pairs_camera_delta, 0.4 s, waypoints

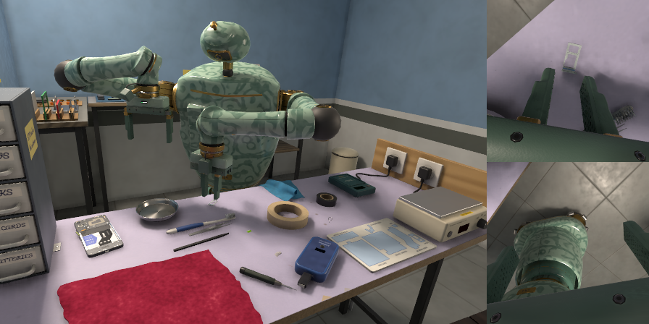R -281 -76 882, -6 94 34, -99 -10 10, 110. L -95 91 854, -6 94 33, 92 18 -35, 28. Base. Camera 419, 5 -94 -34

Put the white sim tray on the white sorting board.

R: position x=+0 y=+0 z=+0 | L: position x=-1 y=+28 z=+8 rotation rx=+0.0 ry=+0.0 rz=+0.1 | base forward=+0 left=+0 turn_left=+0.0
